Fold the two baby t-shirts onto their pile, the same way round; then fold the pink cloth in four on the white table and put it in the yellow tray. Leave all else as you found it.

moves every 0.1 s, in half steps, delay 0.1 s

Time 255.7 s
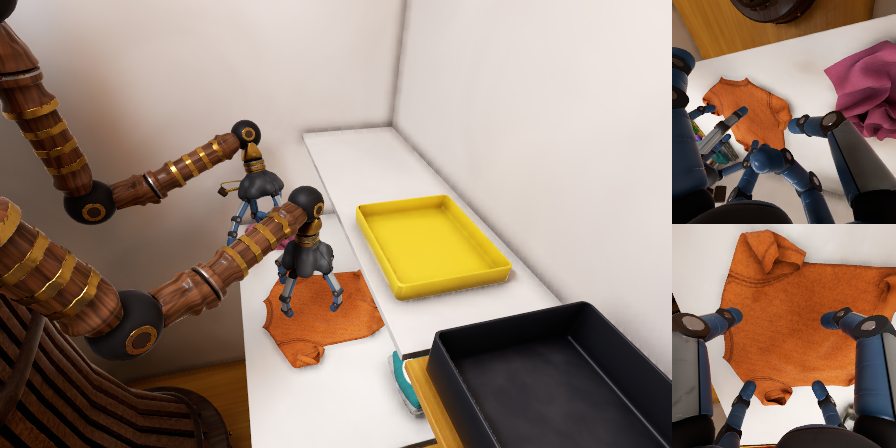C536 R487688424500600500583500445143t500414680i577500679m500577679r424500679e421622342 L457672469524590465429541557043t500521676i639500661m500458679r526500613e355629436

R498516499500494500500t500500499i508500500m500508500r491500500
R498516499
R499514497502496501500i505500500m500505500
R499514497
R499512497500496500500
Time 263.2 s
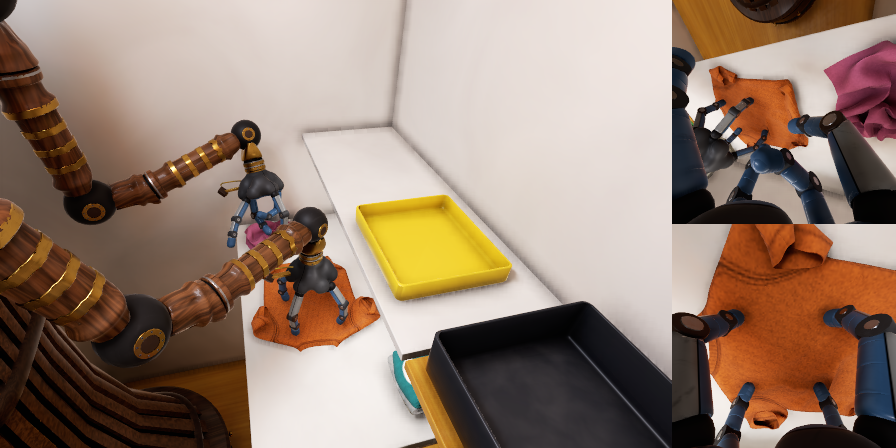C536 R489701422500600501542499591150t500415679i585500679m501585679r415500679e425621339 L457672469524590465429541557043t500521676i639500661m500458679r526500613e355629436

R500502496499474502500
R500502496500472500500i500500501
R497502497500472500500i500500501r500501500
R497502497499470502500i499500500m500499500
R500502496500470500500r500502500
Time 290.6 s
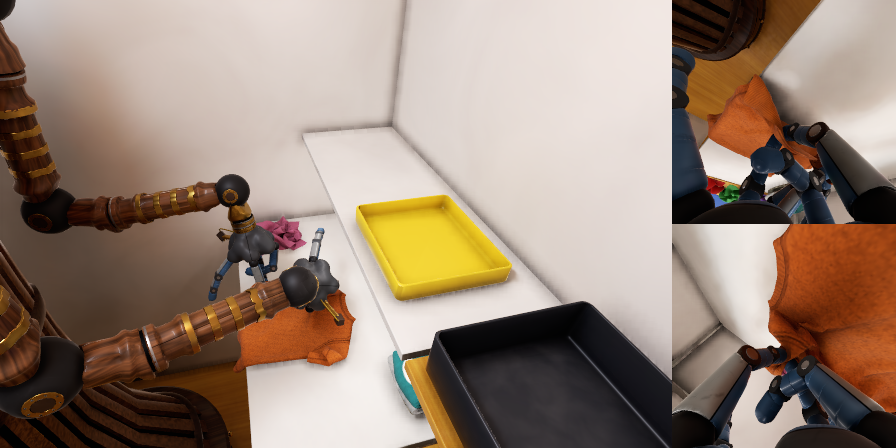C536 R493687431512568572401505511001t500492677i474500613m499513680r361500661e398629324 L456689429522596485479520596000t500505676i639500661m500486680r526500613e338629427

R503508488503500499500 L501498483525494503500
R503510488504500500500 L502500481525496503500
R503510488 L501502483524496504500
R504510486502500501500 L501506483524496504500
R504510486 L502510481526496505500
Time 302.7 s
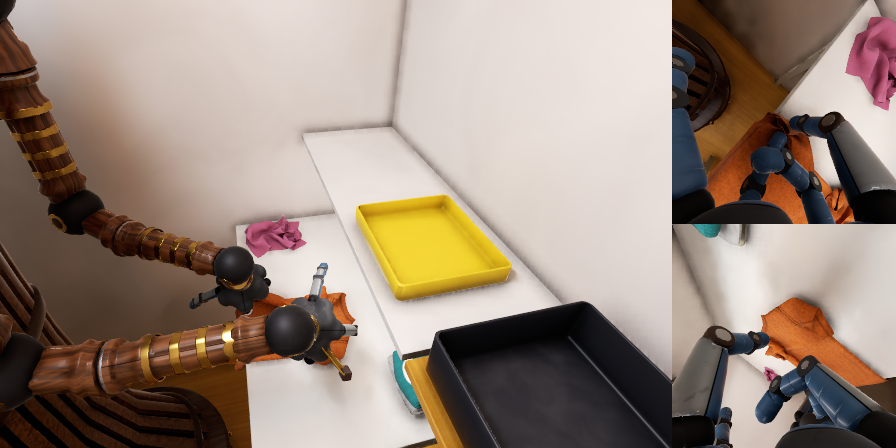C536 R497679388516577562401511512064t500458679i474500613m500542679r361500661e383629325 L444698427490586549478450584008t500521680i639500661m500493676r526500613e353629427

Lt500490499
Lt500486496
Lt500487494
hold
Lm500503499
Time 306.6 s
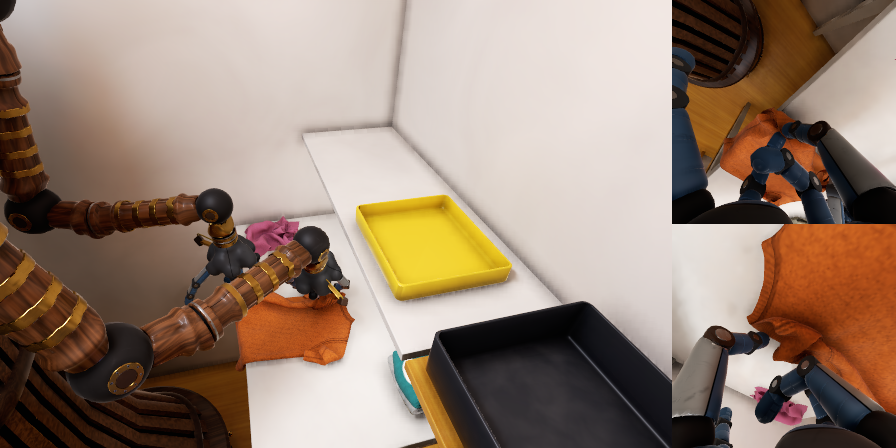C536 R493697436503591542400500508064t500458679i474500613m500542679r361500661e422624328 L442692427510599501474501597000t500510678i639500661m500490678r526500613e330628425

R500502491
hold
hold
hold
Rt500502500m500498500
Rt500508502m500494501
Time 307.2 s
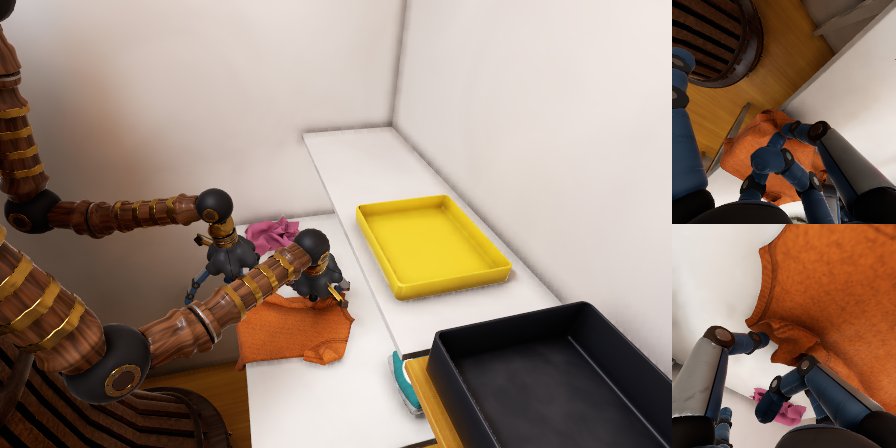C536 R493697435503591542400500508064t500458679i474500613m500542679r361500661e421625327 L442692427510599501474501597000t500510678i639500661m500490678r526500613e330628425

Rt500508502
Rt500509502m500494501
Rt500509501m500494501
Rt500509501m500494501
Rt500509500m500494501
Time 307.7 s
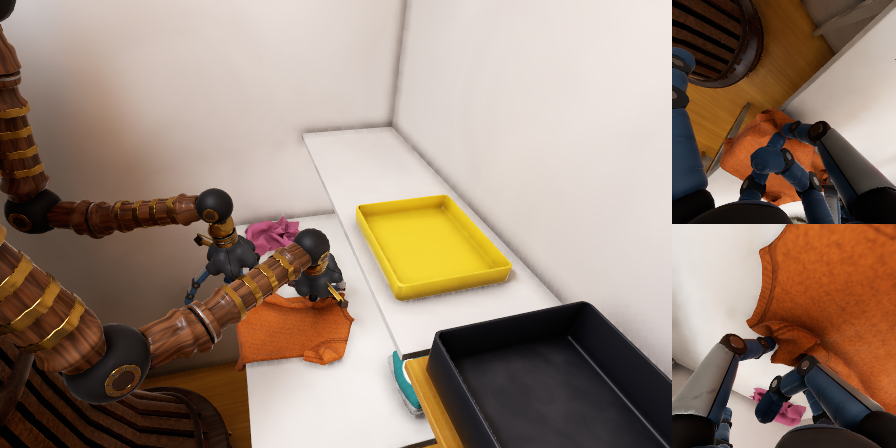C536 R493697435503591542400500508043t500471682i474500613m500534681r361500661e421625327 L442692427510599501474501597000t500510678i639500661m500490678r526500613e330628425

Rt500509500m500494501
Rt500512497m500494500
Rt500514496m500494500
Rt500513495m500494500
Rm500494500
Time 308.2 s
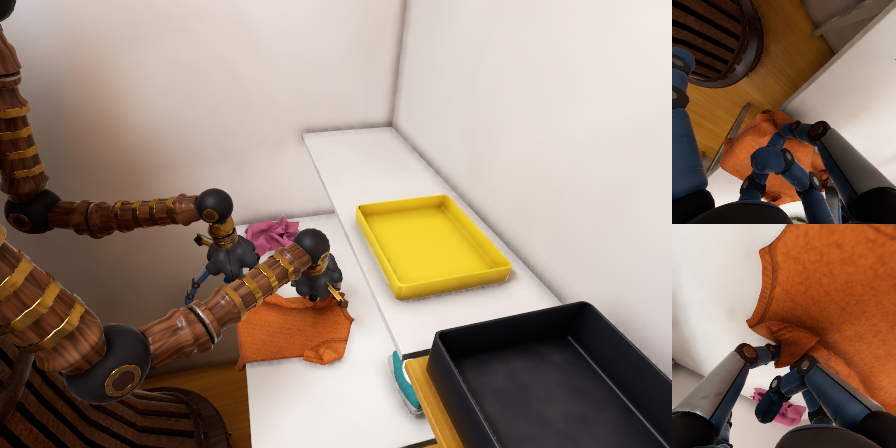C536 R493697435503591542400500508014t500491678i474500613m500525682r361500661e421625327 L442692427510599501474501597000t500510678i639500661m500490678r526500613e330628425

Rt500505497m500493499
Rt500503498m500492498
Rt500502498m500491497
Rm500491497
Rm500490496
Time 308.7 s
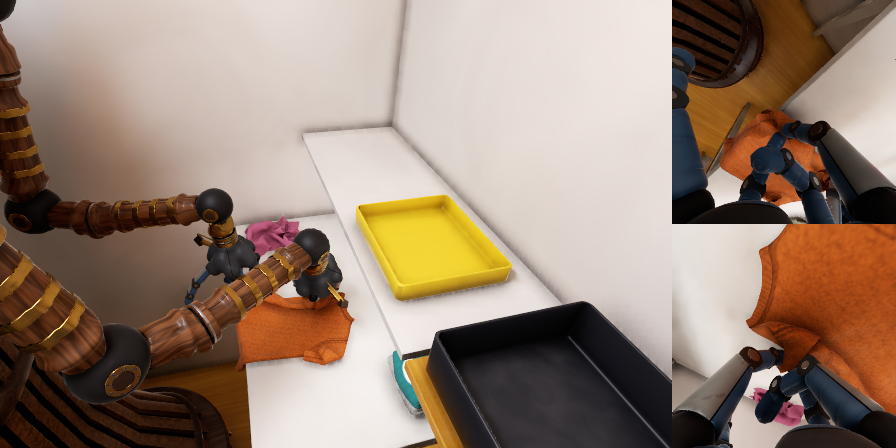C536 R493697435503591542400500508001t500495675i474500613m500516680r361500661e421625327 L442692427510599501474501597000t500510678i639500661m500490678r526500613e330628425

Rm500490496
hold
hold
Rm500491495
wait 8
R497494501 L498500499498500499500
R498490505 L496498498
R496488509 L496498500
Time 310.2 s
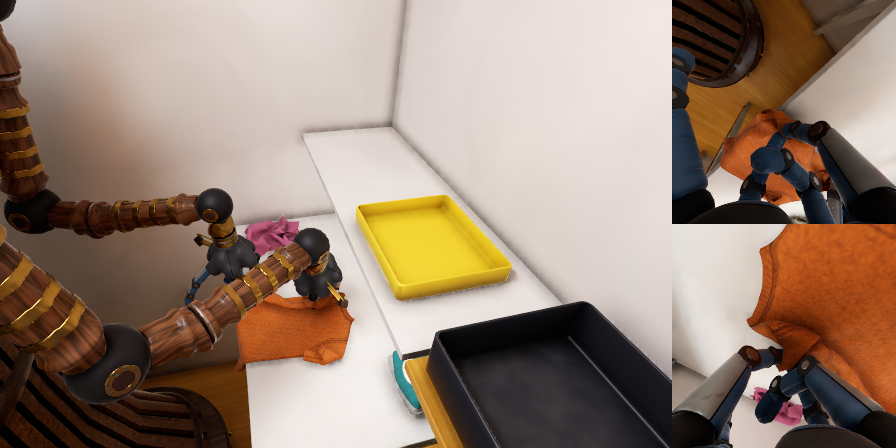C536 R493696435503591542400500509000t500494676i474500613m500514680r361500661e422624327 L441692426511599500474502597000t500510678i639500661m500490678r526500613e330628425

R494484513502500501500 L494498499
R495478515504500500500 L493498501498500499500
R496474518507500499500 L491496500
R495474520507500499500 L491496500499500497500
R495474520507500499500 L491496500497500497500
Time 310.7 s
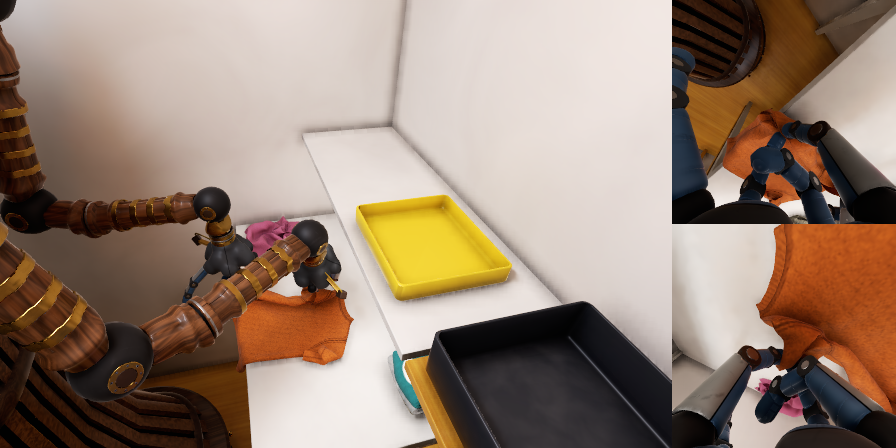C536 R492691440504589545400500509000t500494676i474500613m500514680r361500661e422624328 L440692427512599499474504597000t500510678i639500661m500490678r526500613e328627425

R496472518512500499500 L488498501
R496474518514500498500 L488498501498500499500
R497480516514500498500 L488498501498500499500
R497482512512500497500 L491498500496500498500
R499486508511500496500 L493498501
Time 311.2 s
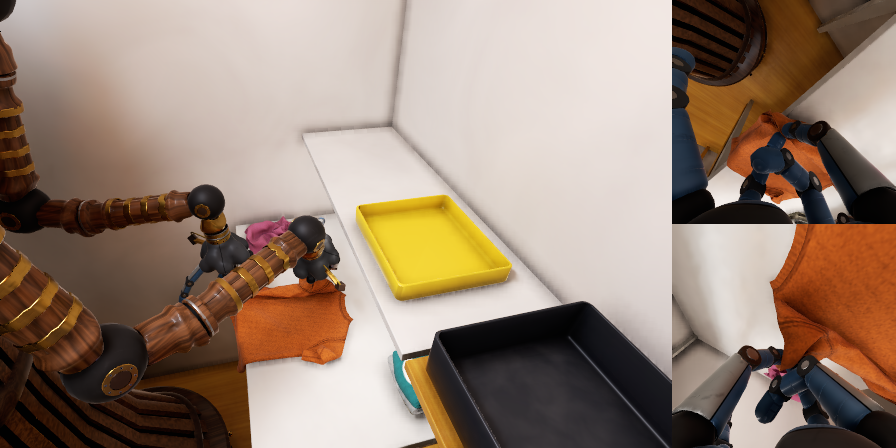C536 R491685445505584554400501508000t500494676i474500613m500514680r361500661e420625328 L437691427513599497475506597000t500510678i639500661m500490678r526500613e325627424

R500490504508500497500 L494498499
R499494502
R498496499503500499500 L496498498
hold
hold
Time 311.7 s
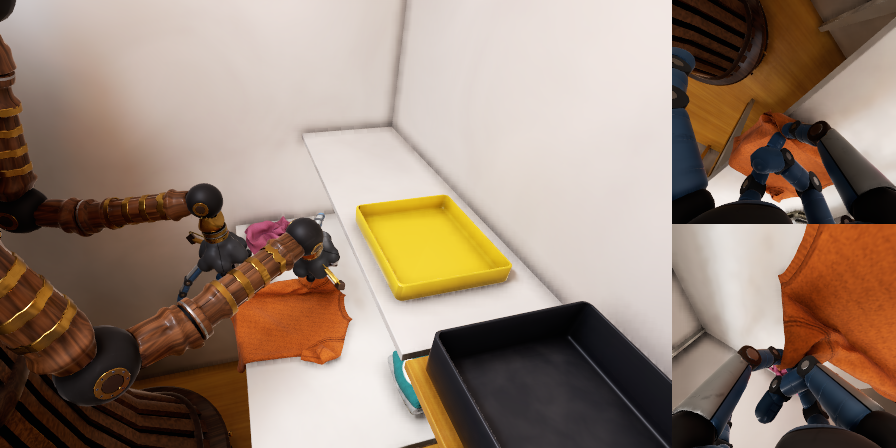C536 R491683446507581558400502509000t500494676i474500613m500514680r361500661e417626327 L437691427513599496475507596000t500510678i639500661m500490678r526500613e323627424

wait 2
R501498498 L499500497
R502496495503502499500 L497500497
R506492492505502498500 L494500493503500499500
R508490488505500498500 L491500491
R514486484508500497500 L492500490504500500500
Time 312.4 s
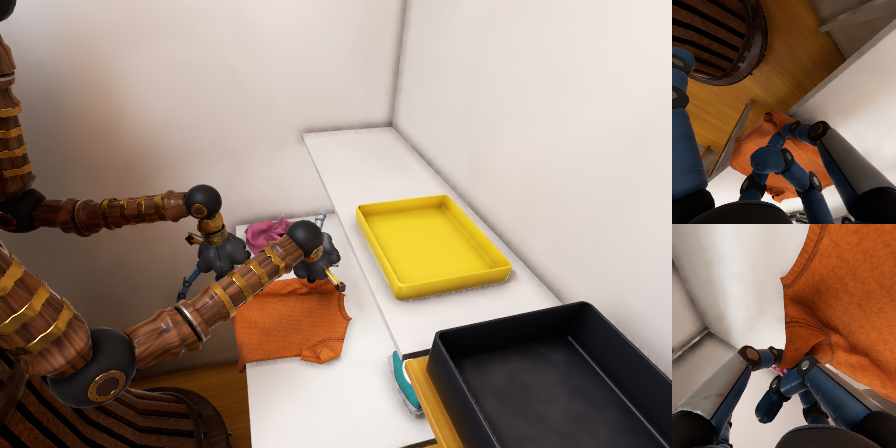C536 R493682445508579560400503509000t500494676i474500613m500514680r361500661e416626326 L436691426513599497475506597000t500510678i639500661m500490678r526500613e322626424

R515488482508500497500 L492500490504500500500
R511490485508500497500 L493500490504500500500
R509490489507502499500 L493500492
R509490491505502498500 L494500493503500499500
R505494494 L496500494
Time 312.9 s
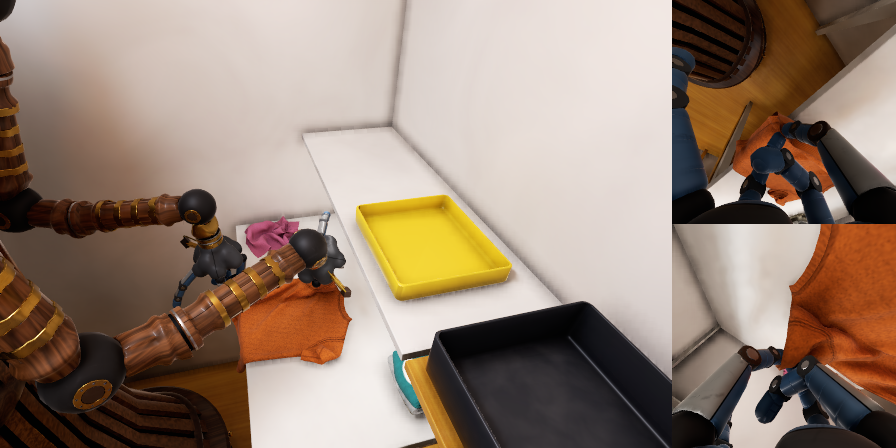C536 R496679442510575565401504510000t500494676i474500613m500514680r361500661e413627325 L434692424513599500474503597000t500510678i639500661m500490678r526500613e321626424

L497498497
R498498499
R498498499
hold
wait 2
R499502497502500501500 L497500497503500499500
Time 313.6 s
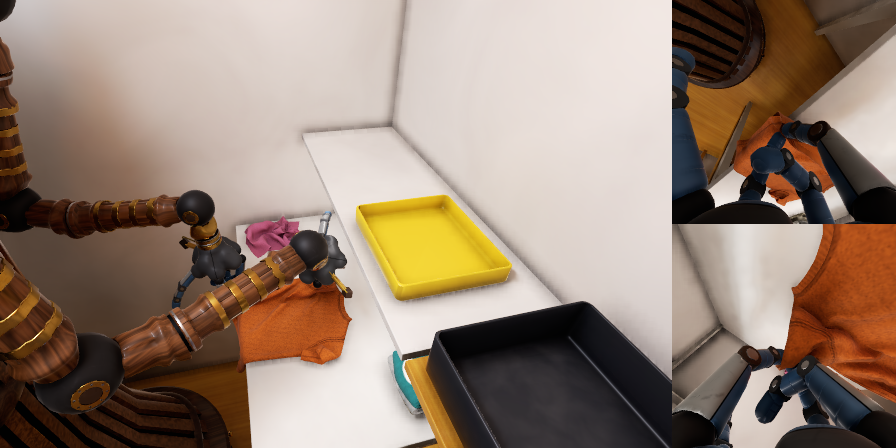C536 R497679441510575566401505510000t500494676i474500613m500514680r361500661e412627325 L434692424514599501474502597000t500510678i639500661m500490678r526500613e320626424

R501506494503500499500 L498500495504498500500
R502510490503500499500 L499500493509498500500e502500495
R504514486504500500500 L500500491513498499500
R506518483505500498500 L499502487514500502500
R505520480505500498500 L500504485518500504500
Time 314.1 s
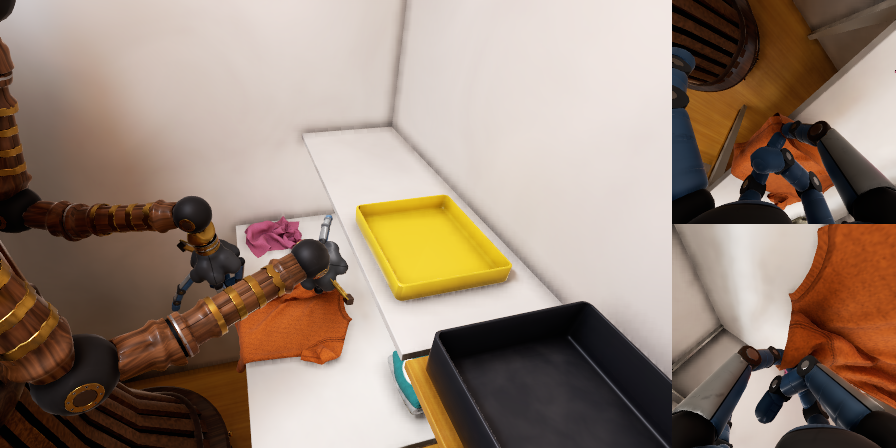C536 R498682439510573568401504510000t500494676i474500613m500514680r361500661e411627324 L434692422514599509473495596000t500510678i639500661m500490678r526500613e320626423

R506520476505500498500 L500506485520498505500
R507518475507500499500 L501506483519498506500
R507518475 L503506484517498510500
R507516475504500500500 L503506484517498512500
R507516475504500500500 L504506482517498512500
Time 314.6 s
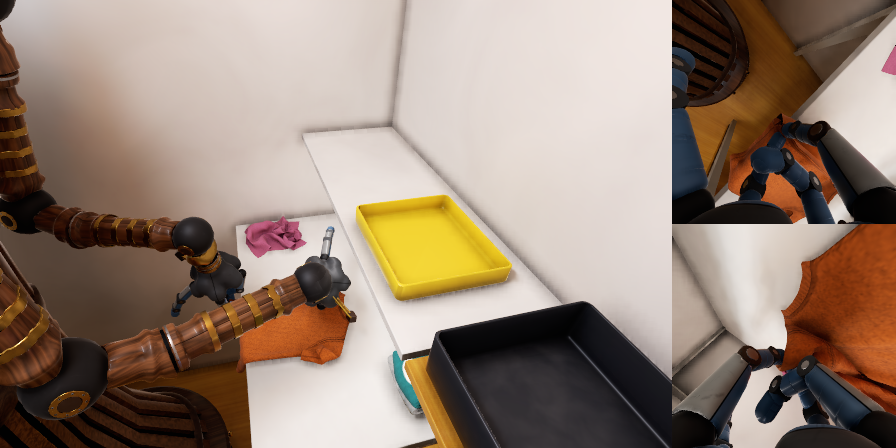C536 R500688432511569572401505510000t500494676i474500613m500514680r361500661e407628323 L435694419506596527473475593000t500510678i639500661m500490678r526500613e330628425

R505516474504500500500 L504508482517498512500
R503516475504500500500 L503508484517498512500
R505518474503500499500 L503508484515498511500
R504518476503500499500 L503508484513498510500
R504518477503500499500 L502510486514498508500
